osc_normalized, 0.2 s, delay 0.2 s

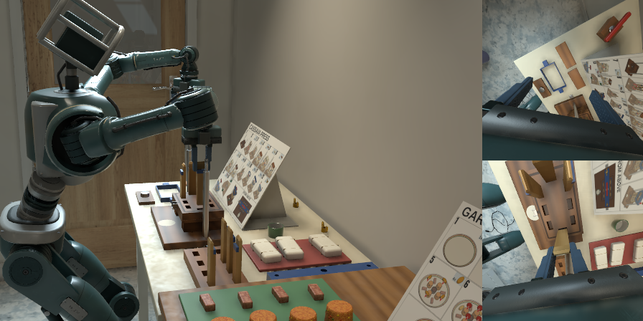R 385 -81 220, 0 -1 -100, 100 -1 0, 27. L 440 383 306, 0 0 -100, 77 -63 0, 110. Base. Camera 39 -1617 658, 28 92 -26, 96 -28 3

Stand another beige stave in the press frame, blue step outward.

[0.002, -0.001, -0.013, -0.004, 0.005, 0.001, 0.65, 0.000, 0.000, 0.000, 0.000, 0.000, 0.000, -1.00, 0.000, 0.000, 0.000]
